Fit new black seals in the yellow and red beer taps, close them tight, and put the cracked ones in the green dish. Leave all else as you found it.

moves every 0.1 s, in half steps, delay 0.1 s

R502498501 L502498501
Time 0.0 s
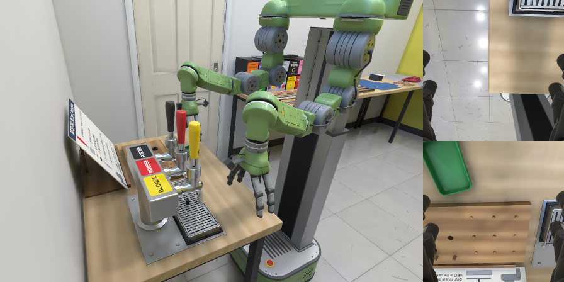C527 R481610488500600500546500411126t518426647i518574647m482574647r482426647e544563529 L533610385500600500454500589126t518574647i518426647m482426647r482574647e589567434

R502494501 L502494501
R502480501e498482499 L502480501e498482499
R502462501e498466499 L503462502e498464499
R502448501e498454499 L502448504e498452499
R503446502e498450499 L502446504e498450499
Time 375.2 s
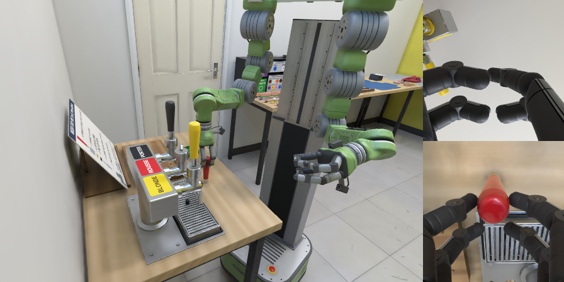C527 R497625452500600501547500412032t518476646i518524646m482519646r482481646e541568515 L555578364409516461532466412000t500500646i518489608m482489608r482511608e619586462

R500498500t500512497i500484495m500486495r500514495
Rt500502500i500497500m500499500r500501500
Rt500501501m500501501r500499501
Rt500509497i500486495m500491496r500509496
Rt500520492i500470487m500474486r500526486
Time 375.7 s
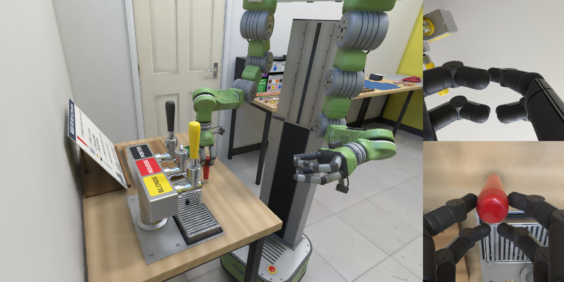C527 R497625452500600500547500412029t518477646i518522647m482512645r482488646e541568514 L555578364409516461532466412000t500500646i518489608m482489608r482511608e619586462

Rt500527487i500462479m500467479r500534479
R500496503i500463480m500473482r500527482
R501482502t500527487i500462479m500472482r500528482
R501466502i500462480
R501454502
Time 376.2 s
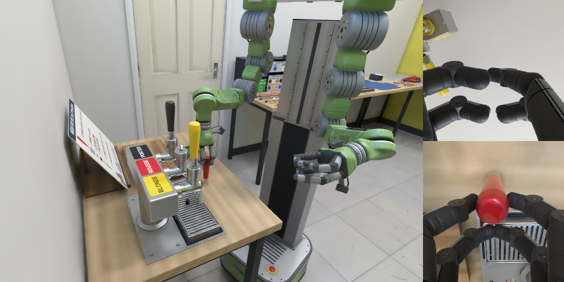C527 R497624452500600501547500412024t518480646i518520646m482505642r482495642e541568515 L555578363409516461532466412000t500500646i518489608m482489608r482511608e619586462

R501454502
R501462502
R501474502500500500500
R500486503
hold
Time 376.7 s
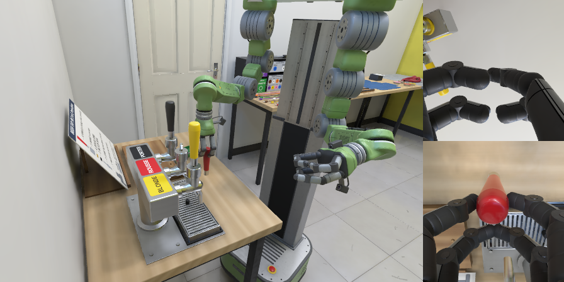C527 R497615452500600500547500412024t518480646i518520646m482505642r482495642e541565514 L555578364409516461532466412000t500500646i518489608m482489608r482511608e619586462

R501498502
hold
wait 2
R504486492500484500500e496484493 Le499500498
R505470481500464500500
R509454467500440500500
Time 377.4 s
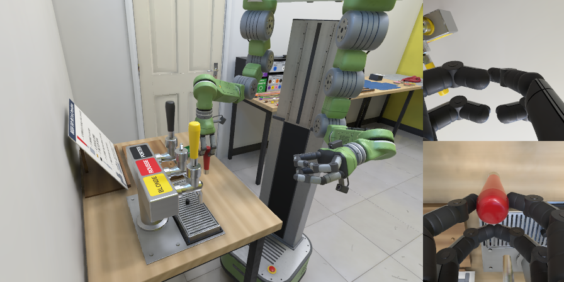C527 R498612450500600500553500415024t518480646i518520646m482505642r482495642e540562513 L555578364409516461532466412000t500500646i518489608m482489608r482511608e619586462

R513442456500422500500
R516428445500404500500
R520420439500394500500
R521414438499386498500e484448446
R521414441499384498500e485452445 Le500500500
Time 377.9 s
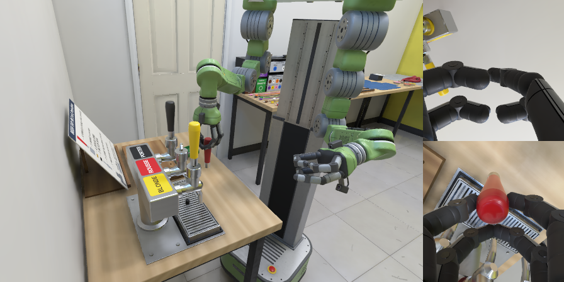C527 R501596437499600501597501478024t518480646i518520646m482505642r482495642e537549502 L555578363409516461532466412000t500500646i518489608m482489608r482511608e619586462

R519414445499382498500e486450446 Le500502500
R517416449500382500500e489444449 Le502502499
R513414453500384500500e490436451 Le497500497
R510416455500384500500e490430454 Le502500499
R501416457499384498500e488428455 Le499500498
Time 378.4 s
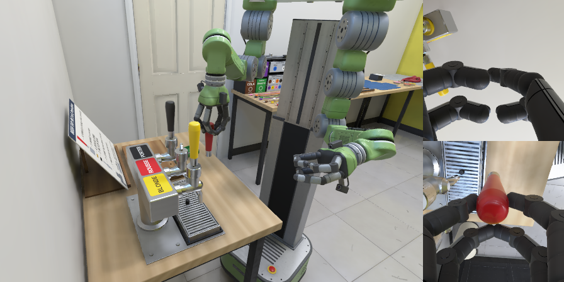C527 R505576424500600501576500565024t518480646i518520646m482505642r482495642e534538491 L555578363409516461532466412000t500500646i518489608m482489608r482511608e619586462

R495416460499382498500e486432455 Le499500498
R482416463497382500500e481432456 Le497500500
R469420469498384501500e477434460 Le499500498
R446432480498388501500e468440464 Le500500497
R433448491500394500500e460456471
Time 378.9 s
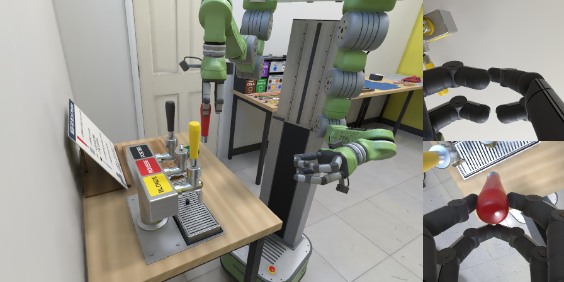C527 R502555413500600500483500598024t518480646i518520646m482505642r482495642e530520480 L555578363409516461532466412000t500500646i518489608m482489608r482511608e619586463

R426474505499408498500e459478482
R432496512497424500500
R450516515498440501500
R469520513498456501500
R488520507498474501500
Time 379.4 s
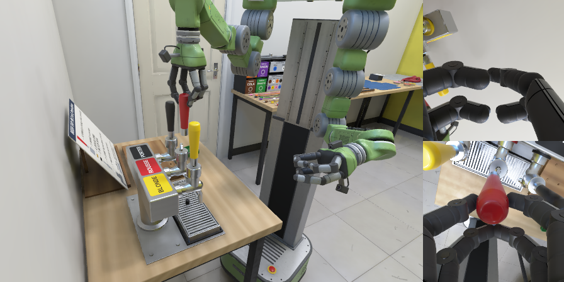C527 R486551413500600500419500559024t518480646i518520646m482505642r482495642e521514476 L555579363409516461532466412000t500500646i518489608m482489608r482511608e619586463

R498514504498486501500
R501510504
R501510504
R500510503500500500500
R500508503
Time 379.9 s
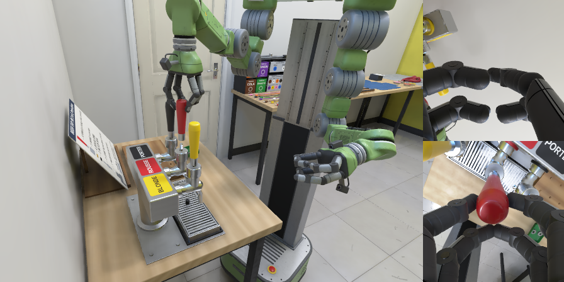C527 R484555414500600500412500548024t518480646i518520646m482505642r482495642e521517477 L555578363409516461532466412000t500500646i518489608m482489608r482511608e619586463

hold
R501500504
hold
hold
hold
R500502503
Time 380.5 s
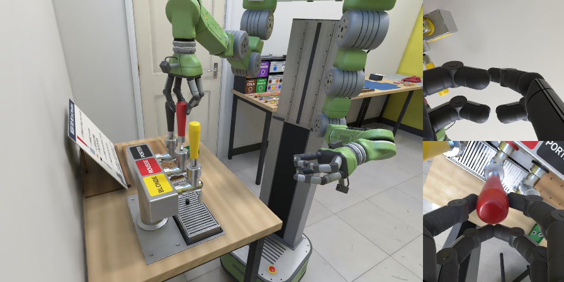C527 R484556414500600500412500548024t518480646i518520646m482505642r482495642e521518477 L555578363409516461532466412000t500500646i518489608m482489608r482511608e619586463

R498506504
R499510506
R501510504
R501508504
R501508504
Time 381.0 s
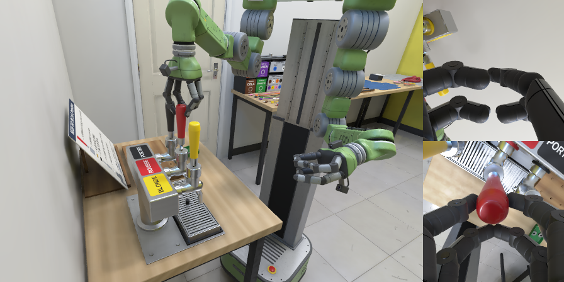C527 R484558414500600500412500548024t518480646i518520646m482505642r482495642e521519477 L555578363409516461532466412000t500500646i518489608m482489608r482511608e619586463

R500510503
R500510503
R500508503
R501508504
hold
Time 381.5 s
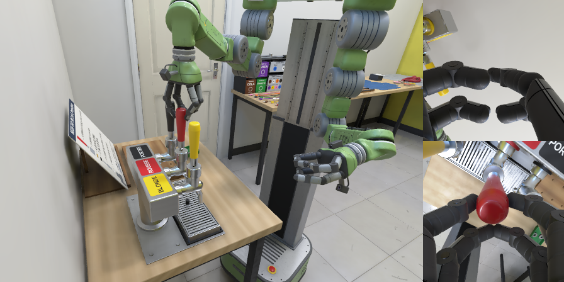C527 R483561414500600500412500548024t518480645i518520646m482505642r482495642e521521478 L555578363409516461532466412000t500500646i518489608m482489608r482511608e619586463

hold
R506500498500548500500t501528487i499460478m500471481r500530481
R510500494500596500500t501529486i499459476m500469479r500531479
R512500490500618500500i499459476e500512484
R510500487500620500500i499459476r500531478e497504484
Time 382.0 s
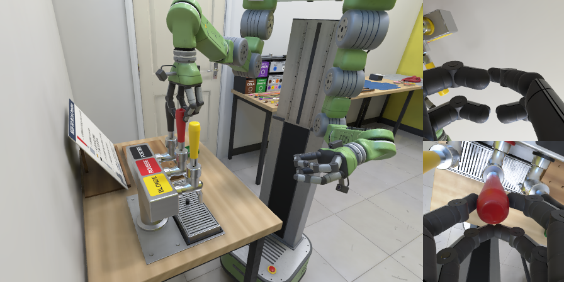C527 R484562413500600500432500573024t519480645i518520646m482505642r482496643e521524477 L555578364409516461532466412000t500500646i518489608m482489608r482511608e619586463

R504500486500622500500i499459476e497498484
R500500484500622500500e497496484
R496500485500620500500e494496484
R494500487500620500500e493496485
R490500488500622500500e494496487
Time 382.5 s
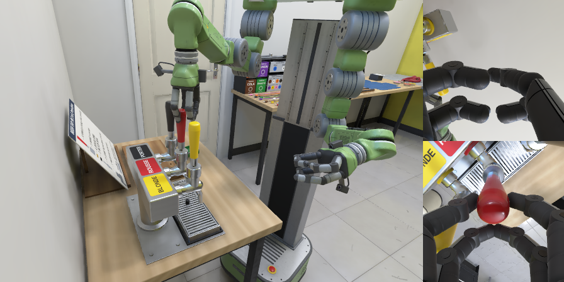C527 R485562409500600500531500595024t519480645i518520646m482505643r482496643e520524473 L555578363409516461532466412000t500500646i518489608m482489608r482511608e619586463

R487500490500622500500e493496488
R485500494500622500500e491498489
R483500498498620501500e491498492
R483500501498620501500e488504492 Le500498497
R483500504500622500500e489502496
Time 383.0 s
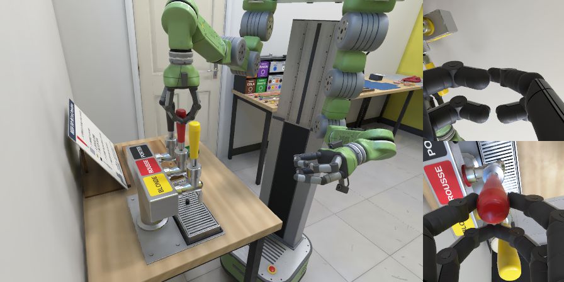C527 R482562406500600500600500507024t519480645i518520646m482505643r482496643e518523470 L555578363409516461532466412000t500500646i518489608m482489608r482511608e619587462

R484500508500622500500e490502498
R485500513500622500500e493502504
R487500516500622500500e494504505
R491500518500620500500e495502509
R495500519498620501500e499504511
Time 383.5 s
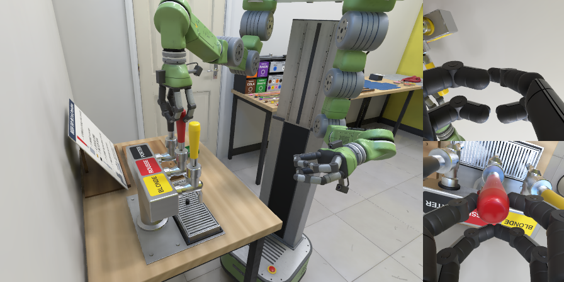C527 R478562407500600500562500421024t519480645i518520646m482505643r482496643e516523470 L555578363409516461532466412000t500500646i518489608m482489608r482511608e619587463

R497500521498622501500e499506511
R501500520500622500500e501506510
R504500520500622500500e503504510
R508500519500620500500e506502513 Le500498500
R511500517500620500500t500522490i500467484m500475485r500524485e507504512
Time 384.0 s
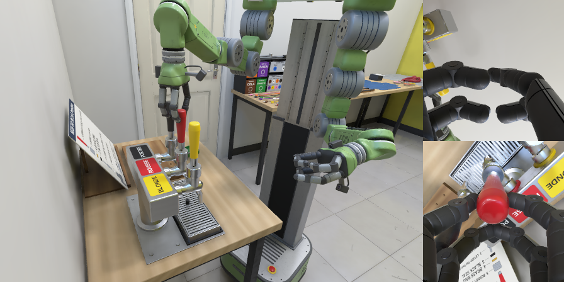C527 R477562412500600500460500408024t519480645i518520646m482505643r482496643e516524474 L555578364409516461532466412000t500500646i518489608m482489608r482511608e619586463

R514500514500622500500t500508497i500488496m500491496r500509496e508510506
R513500510500606500500t500499500i500500501m500501500r500499500e508512506
R505500503500528500500t500499500i500501500e503504500
R493500498500442500500t500499500i500502500m500501500r500499500
R486500493500394500500t500499500m500501500r500499500
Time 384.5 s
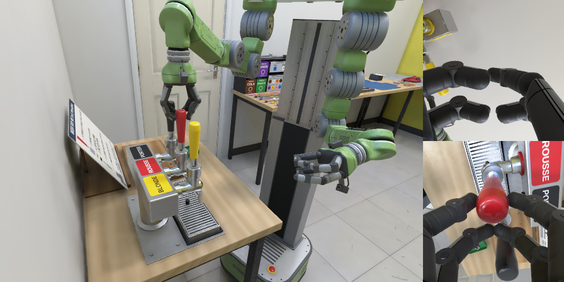C527 R480562414500600500406500467028t519478646i518522646m482507643r482493644e518525476 L555578364409516461532466412000t500500646i518489608m482489608r482511608e619586463

R487500490500384500500t500495500i500504499m500507500r500494500
R491498489500384500500t500494500i500504500m500514502r500485502
R495498488500386500500t500495501i500503501m500514503r500485503e495484488
R500496487500386500500t500499501i500500501m500511503r500488503e496496485
R501498486500384500500t500502500m500506501r500494501e496500485
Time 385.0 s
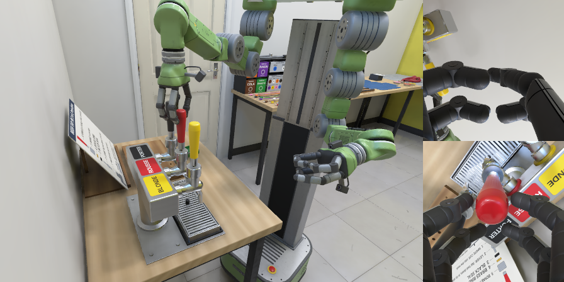C527 R477562411500600500475501403039t519472646i518526646m482519645r482481645e517520474 L555578363409516461532466412000t500500646i518489608m482489608r482511608e619586463

R504498486500384500500t500504500r500497500e498496488
R507498486499384498500m500502500r500498500e501498489
R512498490499384498500e504500492
R515498493500384500500e505502493
R516498494500384500500e507500496
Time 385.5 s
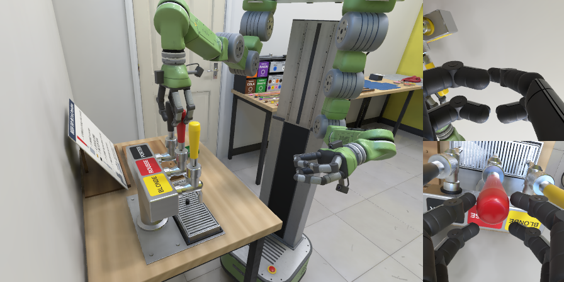C527 R479562407500600500577500437034t519475646i518525647m482525646r482475646e517520471 L555578363409516461532466412000t500500646i518489608m482489608r482511608e619587462

R517500499500386500500e507500499
R517498502500386500500e510502502
R518498506500384500500e509506505
R518500509500384500500e508506506
R515500511500384500500e508504509
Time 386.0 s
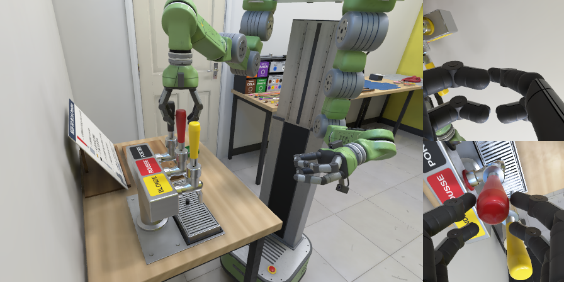C527 R482562406500600500597500523034t519475646i518525647m482525646r482475647e519520471 L555579363409516461532466412000t500500646i518489608m482489608r482511608e619587463

R513498515500384500500e508504509
R510498518502384499500e506504510
R508498519502384499500e503504510
R505498519502386499500e502504512
R501500520500384500500e502504512
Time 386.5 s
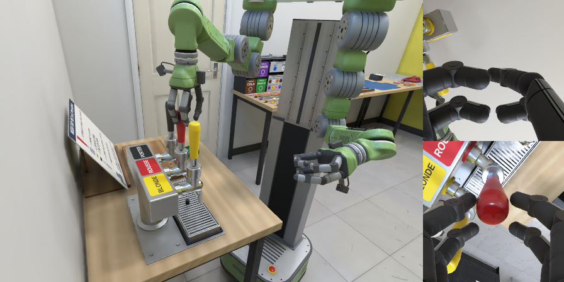C527 R485562409500600500530500595034t519475646i518525647m482525646r482475647e521521474 L555578363409516461532466412000t500500646i518489608m482489608r482511608e619586463

R495498519499384498500e499504511
R493500519499384498500e498504510
R491500518500384500500t500503500i500497500m500498500r500503500e495500507
R490500516500384500500t500508500i500491500m500492500r500508500e495496504
R489498512500392500500t500502499i500496499m500496499r500504499e495490504 Le500498500
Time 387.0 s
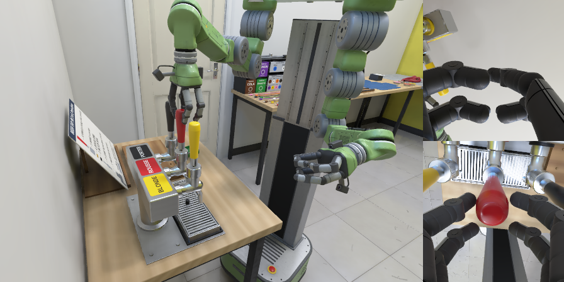C527 R484562413500600500426500568031t519477647i518524647m482524646r482476647e521522478 L555578363409516461532466412000t500500646i518489608m482489608r482511608e619586463

R492498509500430500500t499511496i500483494m500483494r500516494e494494499
R497498505500472500500t499522490i500468484m500471485r500529485e495498497
R500498503t500530485i500459476m500464479r500536479
Rm500476486r500524486
R503496503500508500500t500531485i500458476m500476487r500524486
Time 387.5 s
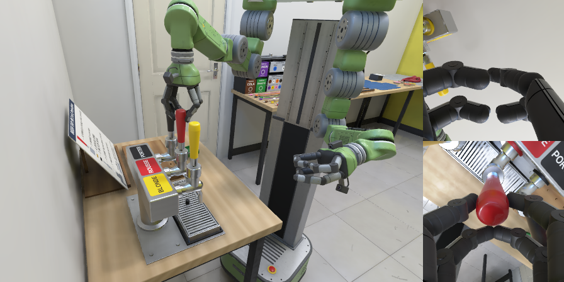C527 R483562414500600500405500532024t519480646i518520646m482505639r482495639e521521478 L555578363409516461532466412000t500500646i518489608m482489608r482511608e619586463

R507496499500550500500
R513496497500594500500m500476486
R515496493498618501500
R512496490498624501500e500510484
R510496487500624500500e499500483
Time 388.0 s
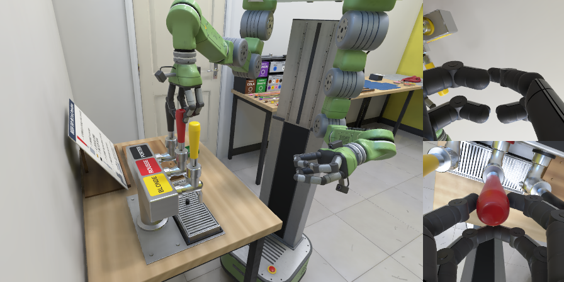C527 R485562413500600500436500577024t518480646i518520646m482505641r482495641e521524477 L555579363409516461532466412000t500500646i518489608m482489608r482511608e619586463

R506496485500624500500e496494483
R500496484498624501500e496494483
R496496485500624503500e494494484
R493496488498624501500e493494485
R490496488498626501500e490494485
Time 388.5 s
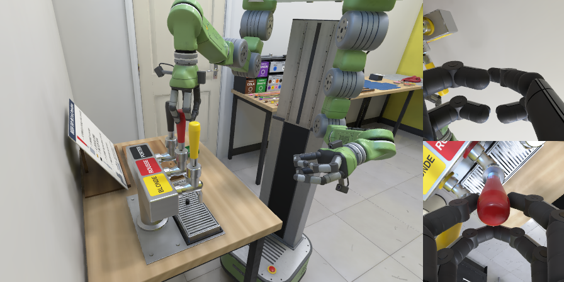C527 R485562408500600501549500587024t518481646i518520646m482505641r482495641e520524472 L555578363409516461532466412000t500500646i518489608m482489608r482511608e619587463

R485496492500626500500e487498485 Le500500497
R485496494500624500500e487498487
R483496498498624501500e489498493
R484496503500624503500i499457474m500476484r500525484e489498496
R482496507501624502500e490498498
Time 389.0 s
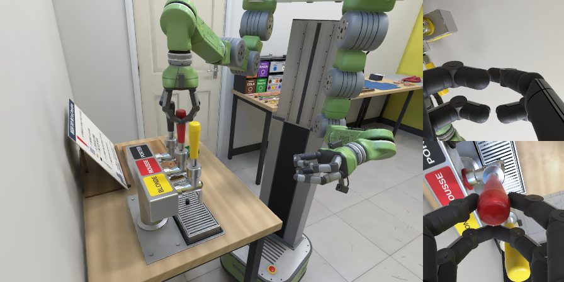C527 R481563406500600500600500495024t518481646i518520646m482505641r482495641e517523470 L555578364409516461532466412000t500500646i518489608m482489608r482511608e619587463

R484496508500624500500e491496502
R486496514498624501500e492496506
R488496517498624501500e496500508
R491496518500624500500e496502508
R495496519500624500500e496502508
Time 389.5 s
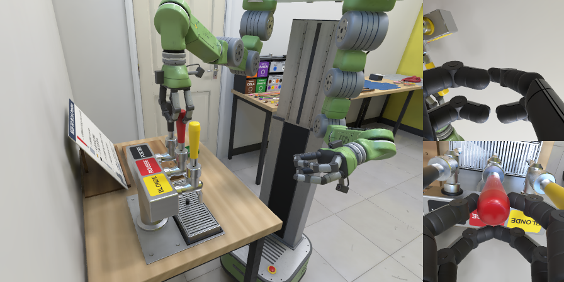C527 R478563408500600500551500414024t518481646i518520646m482505641r482495641e516523471 L555578364409516461532466412000t500500646i518489608m482489608r482511608e619586463

R499496521500624500500e501502510
R502496522500626500500e502502512
R507496520500626500500e503502510
R511496519500624500500t500524490i499466483m500481489r500519489e506502511
R513498515500624500500t500508497i500488496m500493497r500507497e508506509
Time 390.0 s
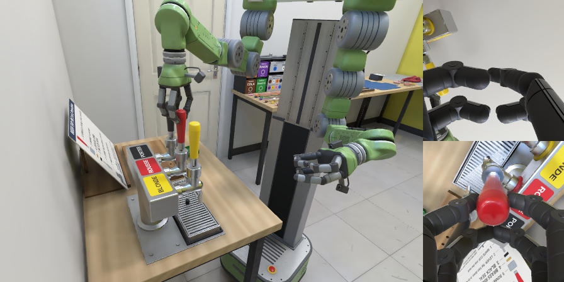C527 R478563412500600500446500416024t518480646i518520646m482505641r482495641e517525475 L555578363409516461532466412000t500500646i518489608m482489608r482511608e619586463

R513498513500610500500t500499500i500501500m500501500r500500501e507506505
R505498506500530500500t500499500r500499500e500496500
R493498501500442500500t500499500i500502500m500501500r500499500e496482498 Le500498500
R488498495500394500500t500499500i500502500m500501500r500498500
R488500492500386500500t500497500i500503500m500503500r500497500
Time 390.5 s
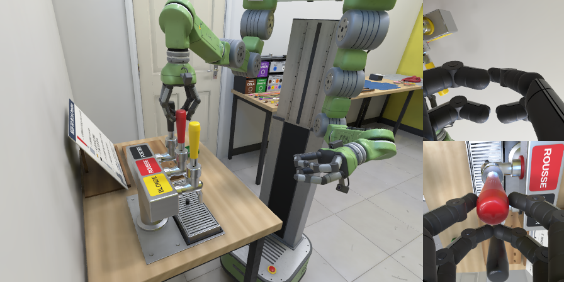C527 R479562414499600500414500449029t518477646i518522647m482507641r482493642e518524476 L555578363409516461532466412000t500500646i518489608m482489608r482511608e619586463

R490498488502384499500e490486485
R494498487502384499500i500501500m500506501r500495501e490492485
R498500486499384498500m500511503r500489503e493498485
R503498485499384498500t500501500m500512504r500488504e498496488
R505500488500384500500m500510503r500490503e500498487
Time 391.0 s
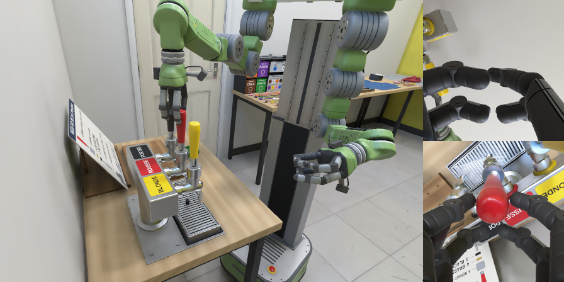C527 R477562410500600500498500400035t518474646i518525647m482514643r482486643e516520473 L555578363409516461532466412000t500500646i518489608m482489608r482511608e619586463

R508496488500384500500t500501500m500507502r500494502e501496489
R512500490500384500500t500499500r500496501e502500490
R515498490500386500500t500499500e505500493
R516498494500386500500e507502496
R517498499500384500500e507502499
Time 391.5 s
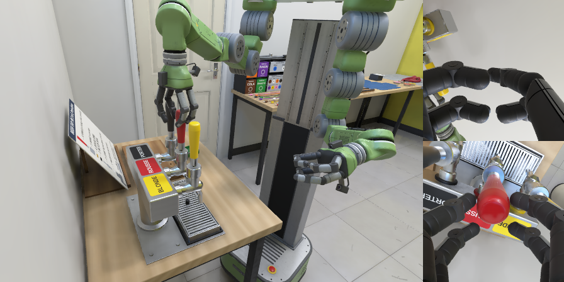C527 R479563406500600501585500447034t518475646i518525647m482524646r482476646e517520471 L555578363409516461532466412000t500500646i518489608m482489608r482511608e619587463

R518500503500384500500e510504502
R518498506500384500500e508504504
R518498509500384500500e507506505
R516498513502384499500e508504506
R513500515502384499500e508504509
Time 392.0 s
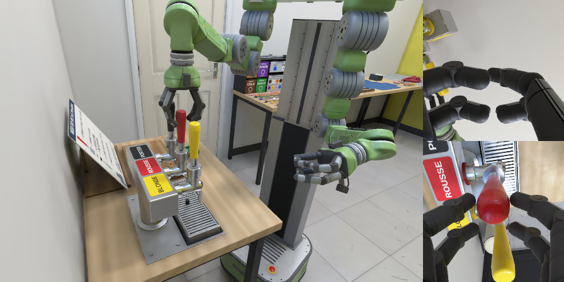C527 R483562406499600500589501545035t518474646i518525647m482525646r482475646e519521471 L555578363409516461532466412000t500500646i518489608m482489608r482511608e619587463

R511498517499384498500e505504509
R508500519499384498500e505506512
R504498520500386500500e502502512
R499498521500386500500e501502510
R497498521500384500500e499504508
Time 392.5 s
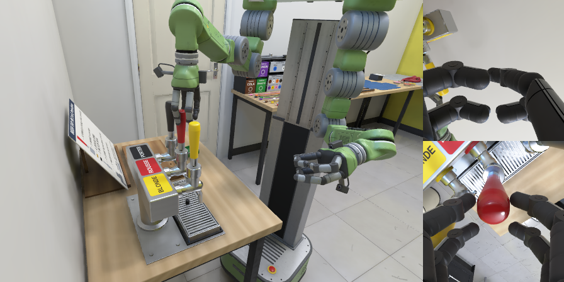C527 R486562410500600500507500600035t518474646i518525647m482525646r482475646e521522475 L555578363409516461532466412000t500500646i518489608m482489608r482511608e619586463

R493500519500384500500e496502508
R491498518500384500500t500503500i500497500m500498500r500503500e495498507
R489498515500384500500t500508500i500492500m500493500r500508500e495492507 Le500500500
R487500513500392500500t500502499i500496499m500497499r500504499e494494502
R492500509500430500500t500511496i500483494m500483495r500517494
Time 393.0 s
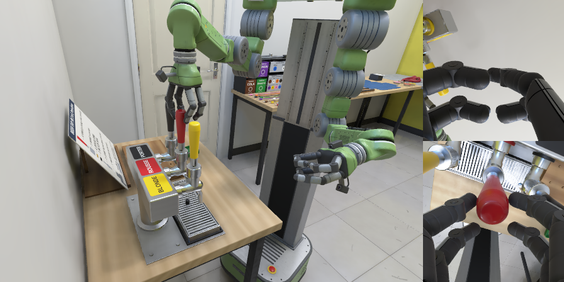C527 R484562414500600500418500558029t518477647i518522647m482523646r482478647e521522478 L555578363409516461532466412000t500500646i518489608m482489608r482511608e619586463

R497498505500472500500t500522490i500468484m500470486r500530485
Rt500530485i500459476m500463478r500536478
R501498504500500500500i500460477m500476485r500524485
Rt500531485i500458476m500475485r500524486
R503496503500508500500t500534482i500455471m500472481r500528482
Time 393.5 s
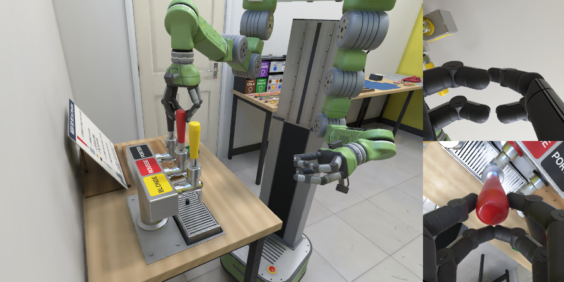C527 R482563414500600500404500530024t519480645i518519646m482505640r482496640e521521478 L555578363409516461532466412000t500500646i518489608m482489608r482511608e619586463

R507496499500546500500t500536480i500452468m500469478r500531479
R513496497500588500500i500451467m500468477r500531477
R513496494498610501500
R512496490498614501500i500451466m500468476e498514486
R508496488498616501500r500531477e500504487
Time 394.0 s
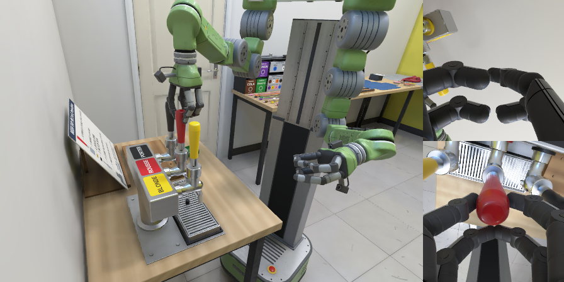C527 R485563413500600500439500579023t519480645i518520646m482505641r482496640e521524477 L555578363409516461532466412000t500500646i518489608m482489608r482511608e619586463

R507496486500616500500e498494486
R501496486500616500500e497494484
R498496486498616501500e496494485
R494496487498616501500e494496487
R493496488498616501500e493496485
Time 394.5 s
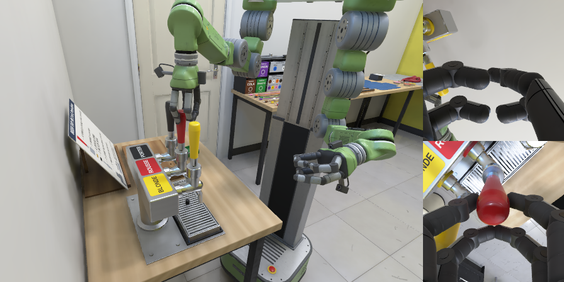C527 R485563408500600500536500593023t519480645i518520646m482505641r482496640e521524473 L555578363409516461532466412000t500500646i518489608m482489608r482511608e619586463

R490496491500616500500e490496485
R486496493500616500500e487498485 Le500500497
R483496496500616500500e488498489
R483496498500616503500e491496492
R483496504500614503500e491494495
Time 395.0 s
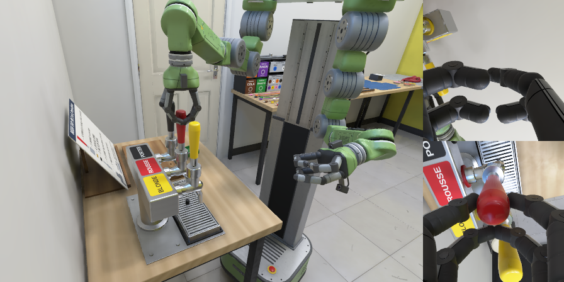C527 R482563406500600500599500517023t519481645i518520646m482505641r482496640e518523470 L555578363409516461532466412000t500500646i518489608m482489608r482511608e619587462

R482496507500614500500e490496498
R485496510500616500500e490496501
R485496513500616500500e493498504
R487496516500616500500e494502505
R491496518500616500500e496502508
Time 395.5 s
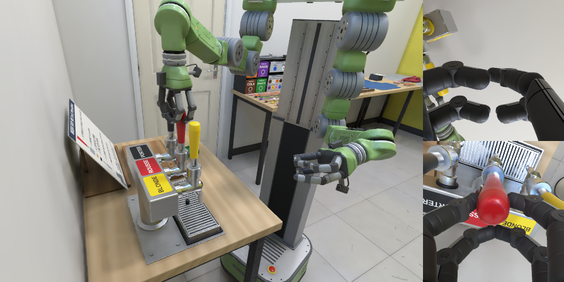C527 R478563407500600500566500425023t519480645i518520646m482505641r482496640e516523471 L555578363409516461532466412000t500500646i518489608m482489608r482511608e619587463

R495496519501616502500e501500510
R497496521500614500500e501500510
R501496520500616500500e502502512
R505496522500616500500e502502509
R508496519500616500500e505502509
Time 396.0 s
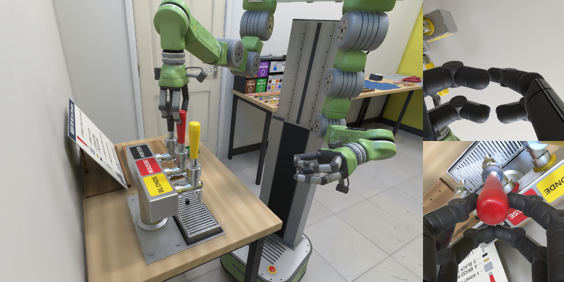C527 R477563411499600500469500405023t519480645i518520646m482505641r482496640e516524473 L555578363409516461532466412000t500500646i518489608m482489608r482511608e619586463

R511496517500616500500t499528486i501460477m500474483r500525483e505502509
R514496514500616500500t500510497i500485495m500490496r500509496e506504508
R515498511500600500500t500499500i500500501m500500501r500500501e505506506
R504498505499524498500i500501500m500501500r500499500
R492498499499440498500t500499499i500501499m500501499r500499499
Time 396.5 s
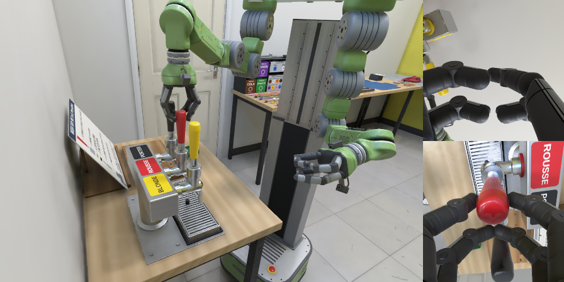C527 R480563414499600500405499467027t519478646i518521647m482507642r482494642e518526476 L555579363409516461532466412000t500500646i518489608m482489608r482511608e619586463

R488500495500394500500t500499499i500501499m500501499r500499499
R488498492500386500500t500497500i500503500m500502500r500498500
R493500488502386499500i500503500m500502500r500498500e493482488
R494498487500384500500t500499500i500501500m500504501r500496501e492490484
R498500486500384500500t500500501m500511503r500488503e494496484
